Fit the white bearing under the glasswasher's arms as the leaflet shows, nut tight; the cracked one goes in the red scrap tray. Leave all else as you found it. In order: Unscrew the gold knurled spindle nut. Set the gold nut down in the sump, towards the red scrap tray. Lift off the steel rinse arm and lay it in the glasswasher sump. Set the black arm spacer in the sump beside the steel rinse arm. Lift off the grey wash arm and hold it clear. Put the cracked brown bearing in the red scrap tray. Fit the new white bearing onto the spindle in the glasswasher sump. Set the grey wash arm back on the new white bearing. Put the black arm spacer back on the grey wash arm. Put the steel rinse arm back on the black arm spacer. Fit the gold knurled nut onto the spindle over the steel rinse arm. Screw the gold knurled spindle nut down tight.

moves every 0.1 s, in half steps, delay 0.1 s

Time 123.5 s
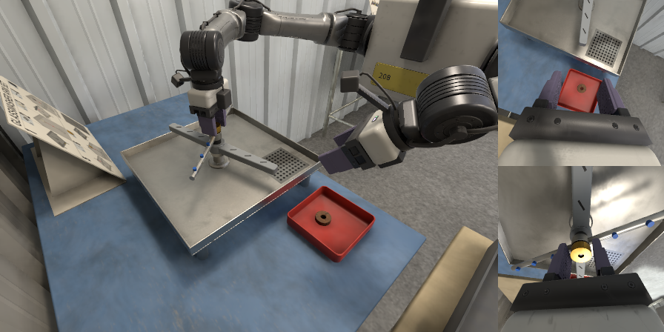C541 R479587384500600500521500598037e499542464 L539576341443571541559500581060e644532304

R500500500498386500500e498506502
R500500500498386500500
R500500500500394500500
R500502500500432500500
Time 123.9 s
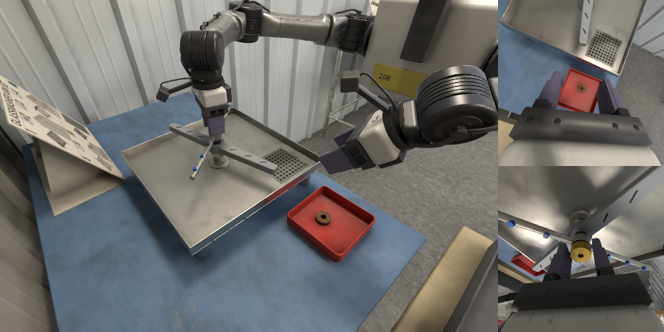C541 R479587384500600500442500582037e498544464 L539576341443571541559500581060e644532304

R500500500500474500500
hold
R500500500500500500477
hold
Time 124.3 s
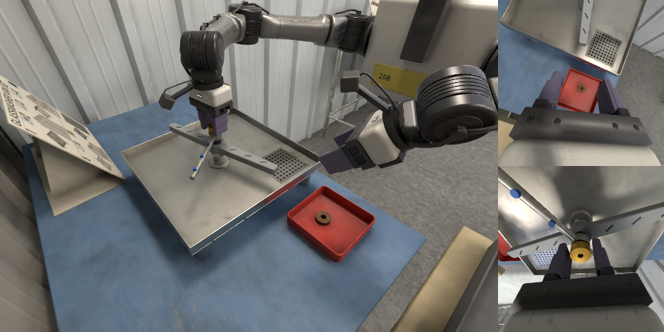C541 R479587384500600500426500568037e498544464 L539576341443571541559500581060e644532304

hold
hold
hold
hold
R500500500500508500500
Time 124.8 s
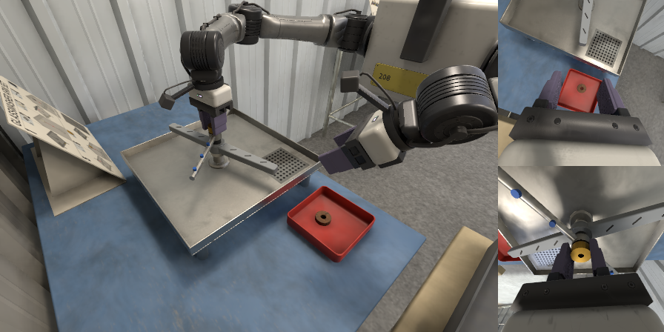C541 R479587384500600500427500568029e498544464 L539576341443571541559500581060e644532304

R500500500500546500500e502488502
R500500500500588500500
R500500500500610500500
R500500500500614500500e502490502
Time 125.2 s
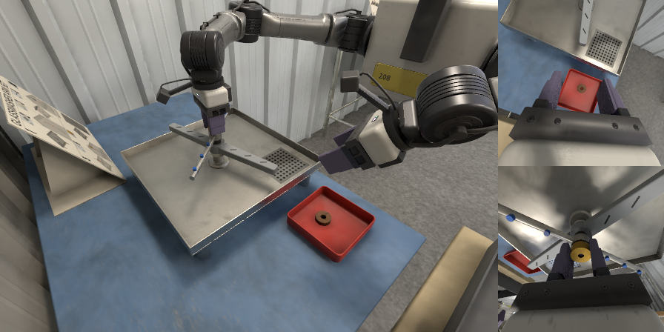C541 R479587384500600500461500592029e498543464 L539576341443571541559500581060e644532304

R500500500500614500500
R500500500500614500500
R500500500500616500500
R500500500500616500500e502488498
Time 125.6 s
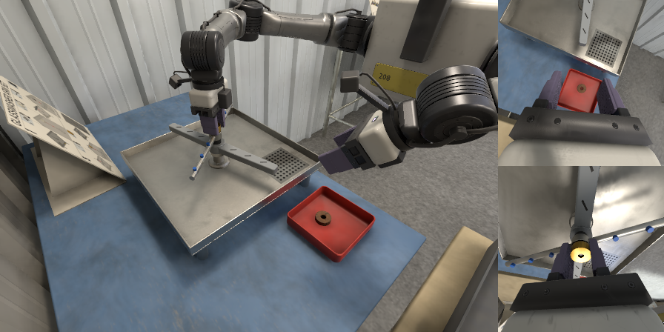C541 R479587384500600500552500586029e499542464 L539576341443571541559500581060e644532304

R500500500500614498500
R500500500500614498500
R500500500500616500500e502490500
R500500500500616498500
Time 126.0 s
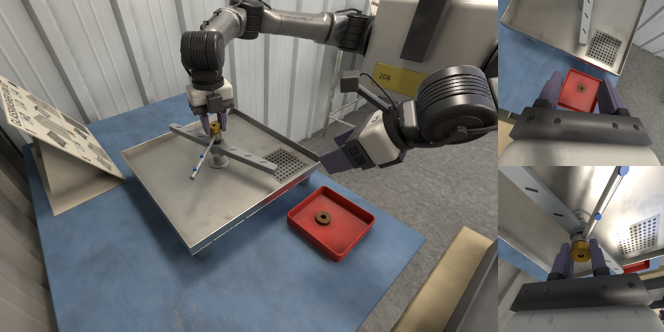C541 R479587384500600500596500529029e499540464 L539576341443571541559500581060e644532304

R500500500500614498500
R500500500500614500500e504488500
R500500500500614500500
R500500500500614498500
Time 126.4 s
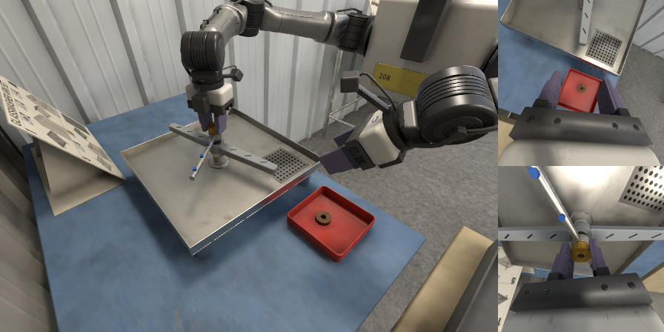C541 R479587384500600500580500440029e500537464 L539576341443571541559500581060e644532304

R500500500500614500500e504484500
R500500500500614500500
R500500500498616500500
R500500500498616500500e502490500
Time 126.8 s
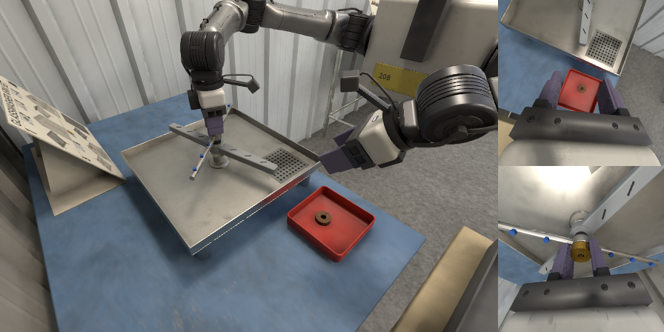C541 R479587384500600500519500402029e500535463 L539576341443571541559500581060e644532304

R500500500500614500500
R500500500500614500500e506484498
R500500500498614500500
R500500500500614500500e506484498
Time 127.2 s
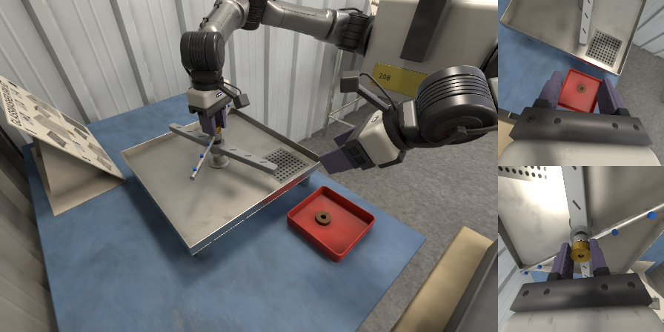C541 R479588384500600500432500427029e501532463 L539576341443571541559500581060e644532304

R500500500500614500500
R500500500498608500500
R500500500500568500500e504488498
R500500500500526500500
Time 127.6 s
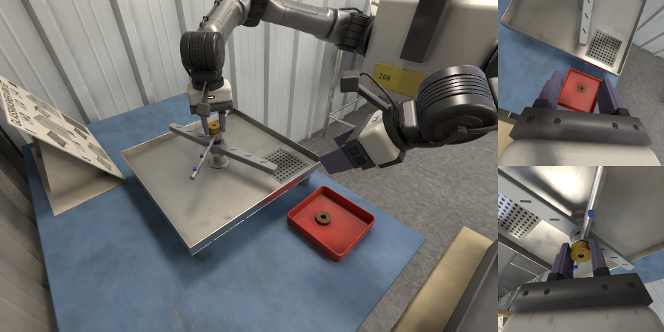C541 R479588384500600500401500489029e502529462 L539576341443571541559500581060e644532304

hold
hold
R500500500500500500510
R500500500500500500508
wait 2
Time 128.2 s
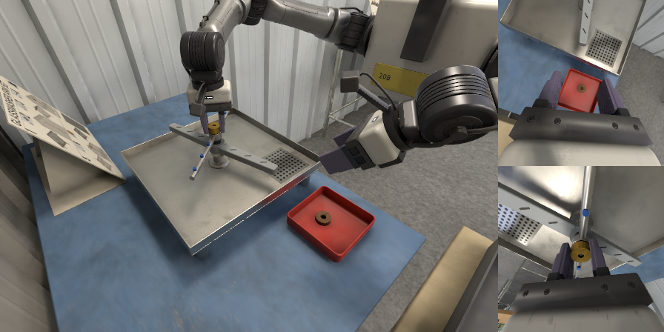C541 R479588384500600500400500491029e502529462 L539576341443571541559500581060e644532304

hold
hold
R500500500500492500500
R500500500500454500500
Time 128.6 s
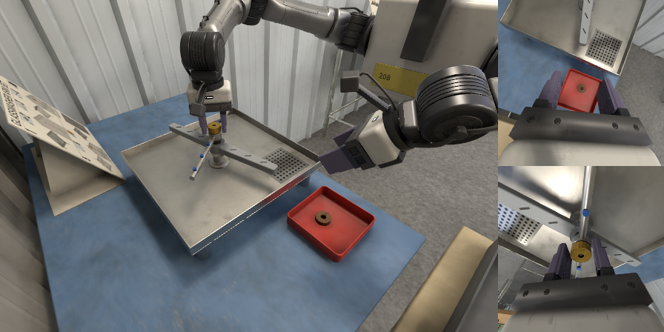C541 R479588384500600500401500489037e502529462 L539576341443571541559500581060e644532304

R500500500500412500500
R500500500500390500500e496512504
R500500500500386500500
R500500500500386500500
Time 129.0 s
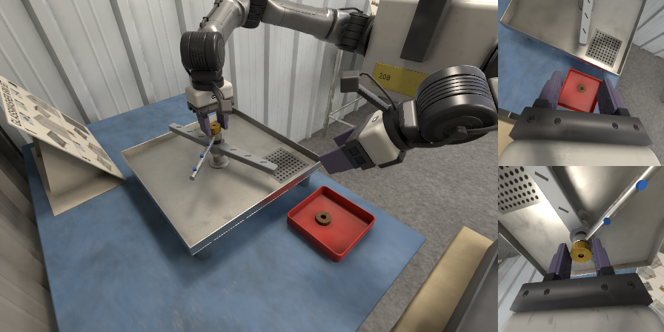C541 R479587384500600500433500426037e501532463 L539576341443571541559500581060e644532304

R498500500500386500500e496514504
R498500500500386500500
R500500500500384500500e496512500
R502500500500384500500
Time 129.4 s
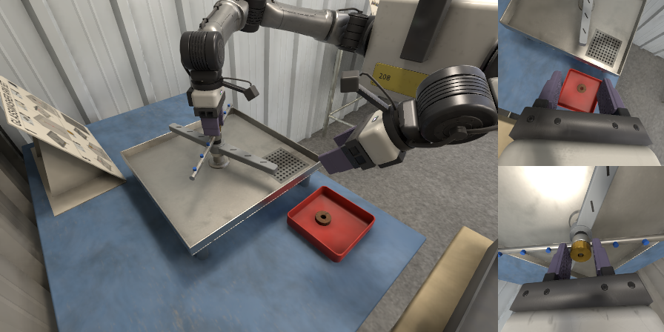C541 R479588384500600500511500401037e500535463 L539576341443571541559500581060e644532304

R500500500500386500500e498508502
R500502500500386500500
R500500500500386500500
R500500500500386500500e498510502
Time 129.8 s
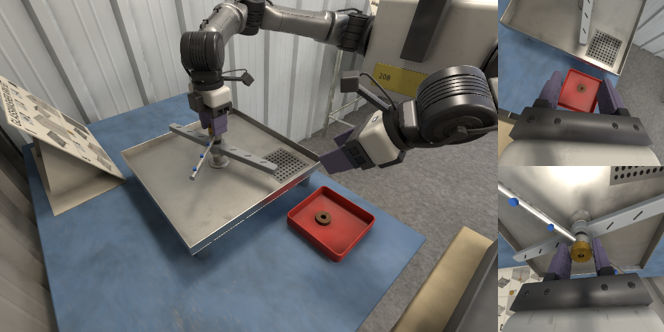C541 R479588384500600500574500433037e500537464 L539576341443571541559500581060e644532304

R500500500500386500500
R500500500500386500500
R500500500500386500500e498508500
R500500500500386500500
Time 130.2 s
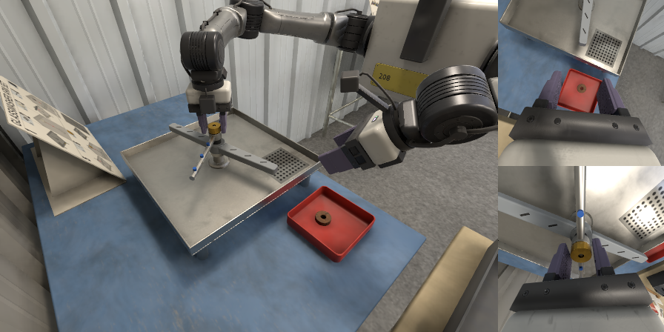C541 R479588384500600500599500510037e499540464 L539576341443571541559500581060e644532304

R500500500500386500500e498506498
R500502500500384500500
R500500500500386500500e500504502
R500500500500386500500
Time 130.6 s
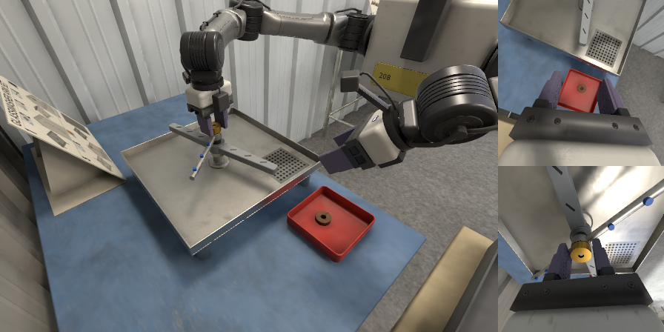C541 R479588384500600500550500586037e499542464 L539576341443571541559500581060e644532304

R500498500498386500500
R500500500498386500500e498506502
R500500500500386502500
R500500500500384502500
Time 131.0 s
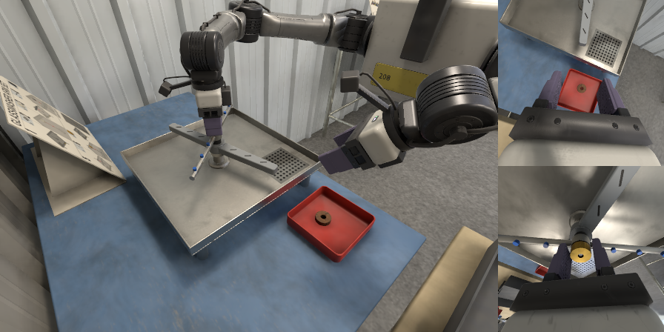C541 R479587384500600500470500595037e498543464 L539576341443571541559500581060e644532304

R500502500500392500500e500504502
R500500500500432500500
hold
hold
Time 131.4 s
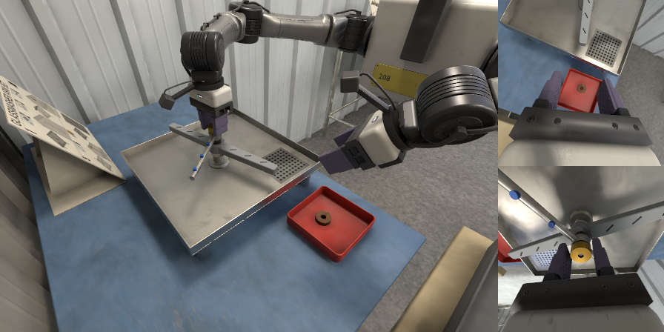C541 R479587384500600500427500568037e498543464 L539576341443571541559500581060e644532304

R500500500500500500477
hold
hold
hold
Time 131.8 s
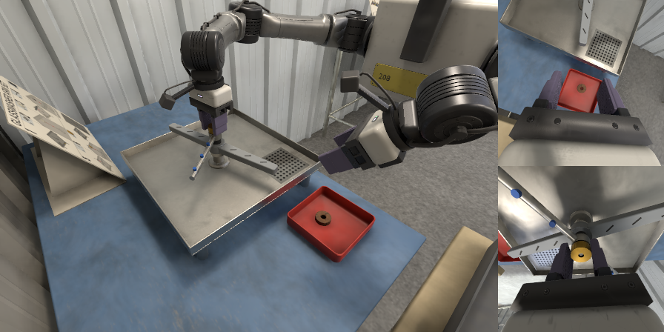C541 R479587384500600500426500568029e498543464 L539576341443571541559500581060e644532304

hold
hold
R500500500500508500500
R500500500500546500500
R500502500500588500500
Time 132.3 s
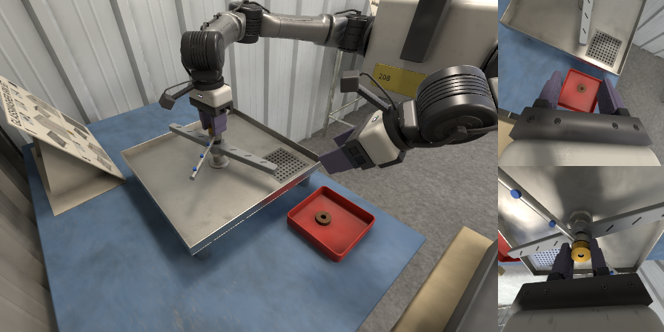C541 R479587384500600500428500569029e498543464 L539576341443571541559500581060e644532304

R500502500500608500500e500496498
R500500500500612500500
R500500500500612500500e502490500
R500500500500612498500
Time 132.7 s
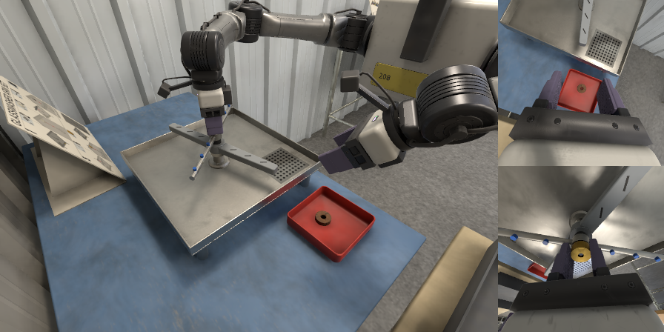C541 R479587384500600500491500600029e498543464 L539576341443571541559500581060e644532304

R500502500500612500500e502490500
R500502500500612500500
R500502500500612498500
R500502500500612500500e502492500
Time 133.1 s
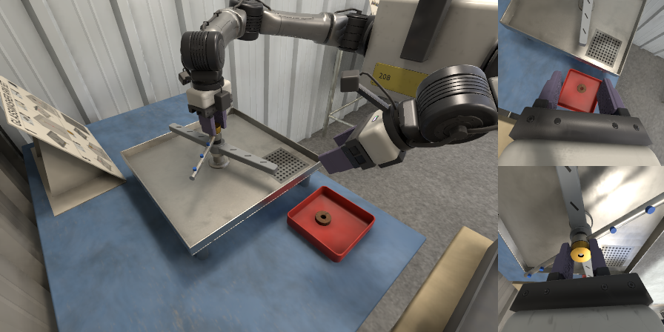C541 R479587384500600500573500568029e499541464 L539576341443571541559500581060e644532304

R500500500500612500500
R500500500500612500500e502490498
R500500500500612500500
R500500500498612500500e502488502
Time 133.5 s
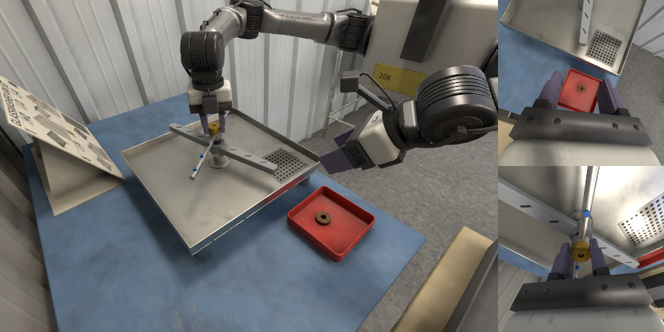C541 R479588384500600500600500503029e499539464 L539576341443571541559500581060e644532304

R500500500498612500500
R500500500500612500500
R500500500500612500500e504486500
R500500500500604500500
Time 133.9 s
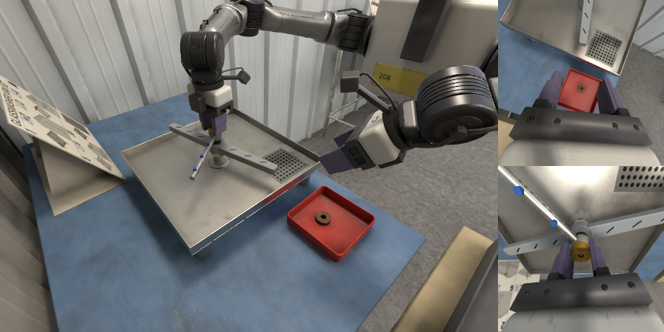C541 R479588384500600500570500429029e499538464 L539576341443571541559500581060e644532304

R500500500500566500500
R500500500500526500500
hold
hold
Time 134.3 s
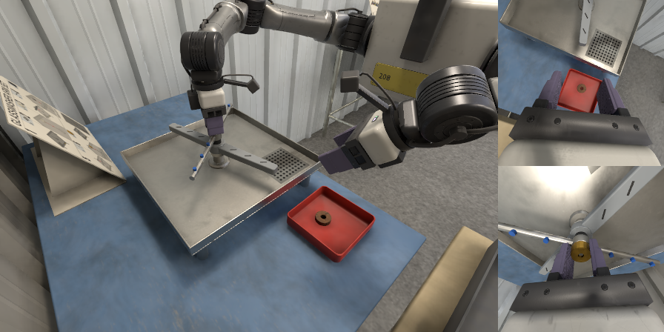C541 R479588384500600500528500404029e500536463 L539576341443571541559500581060e644532304

R500500500500524500500
R500500500500546500500
R500500500500556500500e502492498
R500500500500558500500
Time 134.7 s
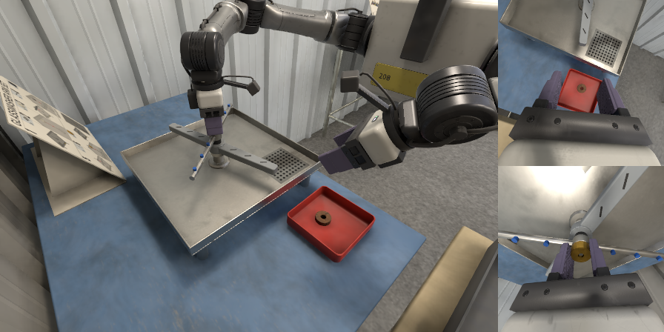C541 R479588384500600500512500401029e500536463 L539576341443571541559500581060e644532304

R500500500500560500500
R500500500500558500500
R500500500500482500500
hold
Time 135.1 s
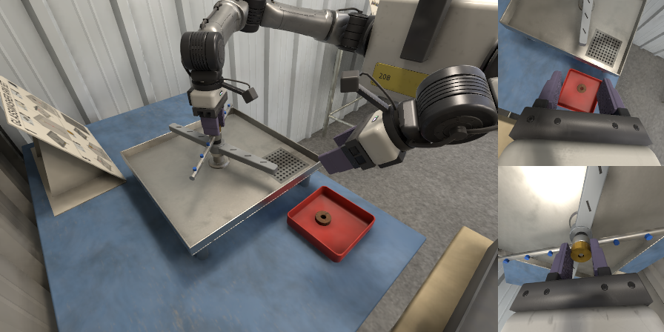C541 R479588384500600500474500404031e500535463 L539576341443571541559500581060e644532304

hold
hold
hold
R500500500500522500500e502492498
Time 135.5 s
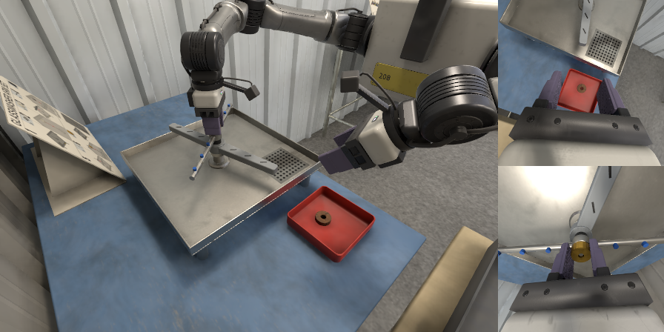C541 R479588384500600500492500400029e500536463 L539576341443571541559500581060e644532304

R500500500500544500500
R500500500500558500500
R500500500500558500500
R500500500500558500500e504488498
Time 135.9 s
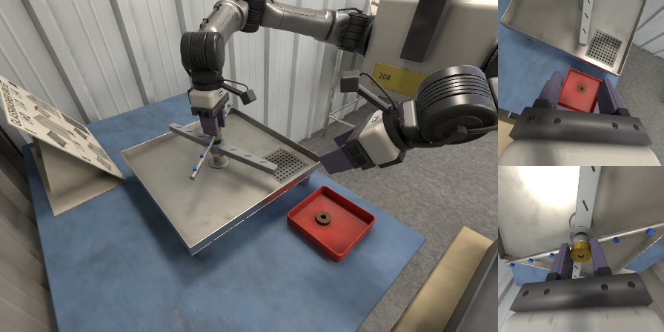C541 R480588384500600500465500406032e500535463 L539576341443571541559500581060e644532304

R500500500500558500500
R500500500500556500500
R500500500500554500500
R500500500500552500500
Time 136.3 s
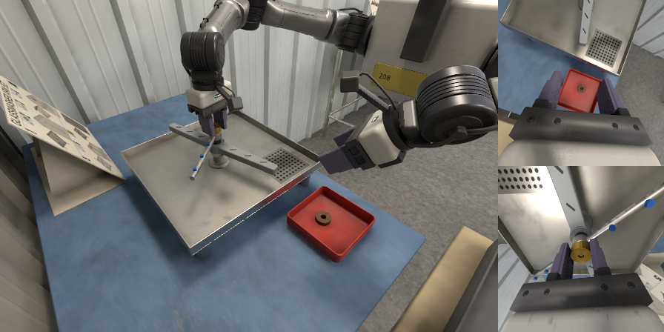C541 R479588384500600500431500428030e501533463 L539576341443571541559500581060e644532304

R500500500500548500500
R500500500500534500500
hold
hold
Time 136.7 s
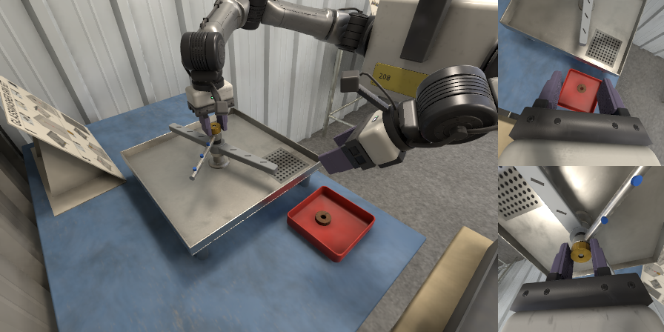C541 R479588384500600500414500448030e501532463 L539576341443571541559500581060e644532304

hold
R500500502500504500515
hold
hold
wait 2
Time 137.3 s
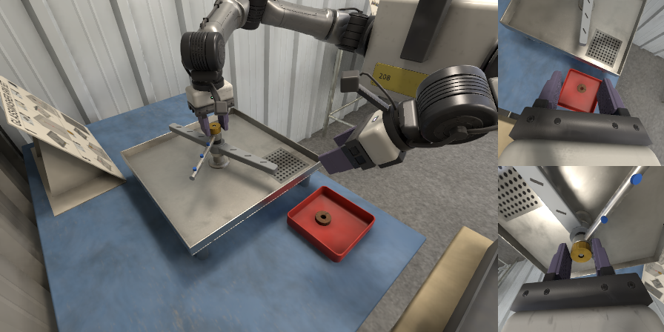C541 R480588384500600500414500449045e501532463 L539576341443571541559500581060e644532304

hold
R500484498500500500525e504488498
R500458500e508474498
R506428506e510462508
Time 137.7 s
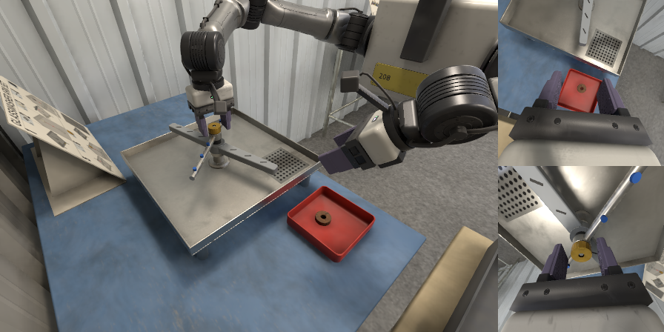C541 R480585384500600500414500450059e502530463 L539576341443571541559500581060e644532304

R518408516e513454524
R535404531e511450538
R551414547e511452556
R553432547
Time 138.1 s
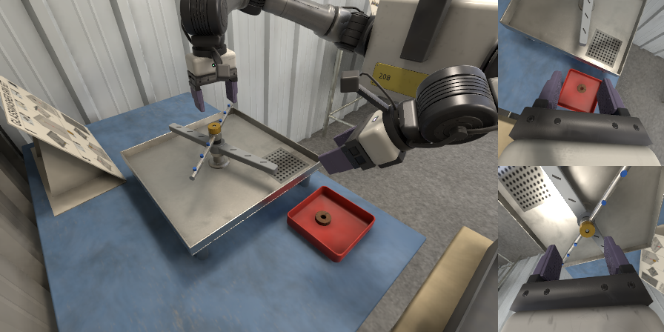C541 R485567389500600500413500450070e504520471 L539576341443571541559500581060e644532304

R543452537
R527470523
R512488510
hold
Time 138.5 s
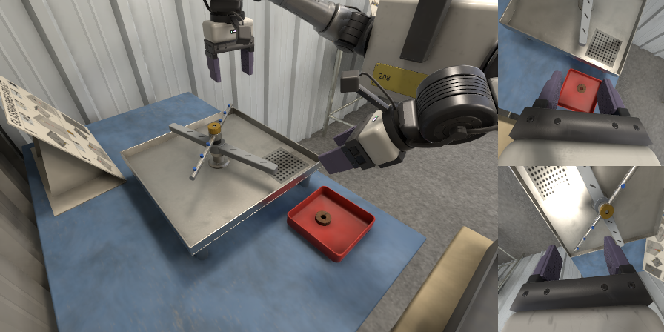C541 R492558396500600500414500450070e505516477 L539576341443571541559500581060e644532304

hold
hold
hold
hold
